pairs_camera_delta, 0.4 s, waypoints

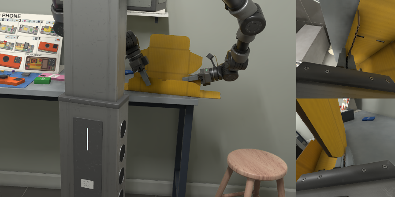R 174 -91 1744, -96 16 22, 17 -29 94, 3. L 0 -71 1655, 45 87 19, 17 -30 94, 3. Base. Camera 495, 5 -95 -31

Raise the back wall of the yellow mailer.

R: position x=-1 y=+2 z=+0 rotation rx=-0.3 ry=+0.4 rz=+0.1 grip=-3 | L: position x=+2 y=+1 z=+1 rotation rx=+0.1 ry=+0.3 rz=+0.2 grip=+25 | base forward=+0 left=+0 turn_left=-0.1
